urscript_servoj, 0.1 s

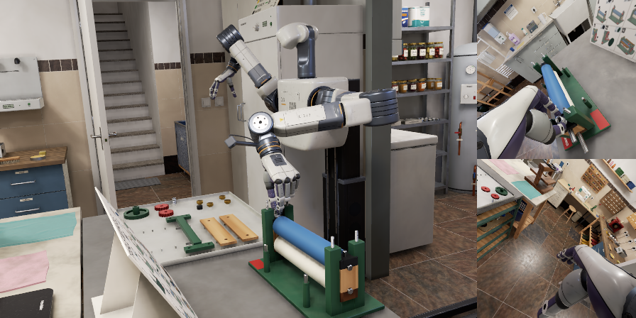R joints 148 16 74 104 68 95 57, 193 -596 379, 0 0 -100, 100 0 0, 96, tips 15 -12 123, 21 106 124, 4 106 125, -13 107 122, -28 104 102. L joints 106 79 -112 104 57 -100 116, 465 551 153, 2 1 -100, 4 -100 -1, 5, tips 16 -31 124, 16 -58 126, 7 -45 63, -10 -43 56, -22 -42 51. Torso joints 746. Base. Camera 914 1488 501, -34 -92 -20, -93 36 -6
servoj([2.5811, 0.2707, 1.2853, 1.8139, 1.1855, 1.6545, 0.9894]) # right
rq_move(0) # right
set_thumb([0.015, -0.012, 0.123]) # right
set_index([0.021, 0.106, 0.124]) # right
set_middle([0.004, 0.106, 0.125]) # right
set_ring([-0.013, 0.107, 0.122]) # right
set_little([-0.028, 0.104, 0.102]) # right
servoj([1.8559, 1.3757, -1.9585, 1.8092, 1.0030, -1.7391, 2.0251]) # left
rq_move(242) # left
set_thumb([0.016, -0.031, 0.124]) # left
set_index([0.016, -0.058, 0.126]) # left
set_middle([0.007, -0.045, 0.063]) # left
set_ring([-0.010, -0.043, 0.056]) # left
set_little([-0.022, -0.042, 0.051]) # left
set_torso([0.746])
set_base([0.000, 0.000, 0.0000])

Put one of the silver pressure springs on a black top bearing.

servoj([2.5807, 0.2695, 1.2852, 1.8145, 1.1854, 1.6546, 0.9897]) # right
servoj([1.8542, 1.3758, -1.9602, 1.8082, 1.0035, -1.7370, 2.0252]) # left
rq_move(231) # left
set_thumb([0.016, -0.027, 0.124]) # left
set_index([0.017, -0.062, 0.126]) # left
set_ring([-0.010, -0.042, 0.056]) # left
set_base([0.000, 0.000, 0.0001])
